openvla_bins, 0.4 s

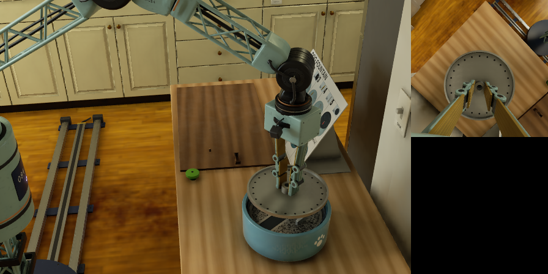R 223 124 1416, 3 83 55, -67 -39 63, 30. Base. Camera 1079, -3 -83 -55

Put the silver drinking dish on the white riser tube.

129 143 138 128 128 128 0 128 128 128
